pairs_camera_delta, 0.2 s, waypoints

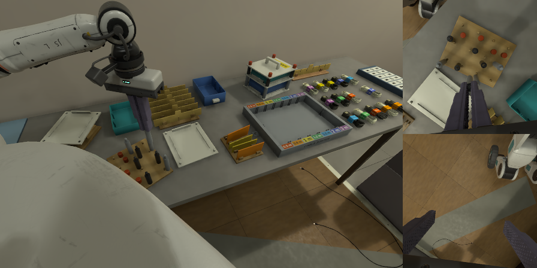R 421 306 100, 0 70 72, -76 -46 45, 128. L -158 -24 530, -1 70 72, -96 -19 18, 6. Base. Head 40 46. Camera 503, 0 -70 -72

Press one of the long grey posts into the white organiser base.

R: position x=+0 y=+0 z=+0 | L: position x=+43 y=+16 z=-15 rotation rx=-0.2 ry=+0.2 rz=-0.1 grip=-6 | base forward=+0 left=+0 turn_left=+0.0 | head pan=-0.1 tilt=+0.0
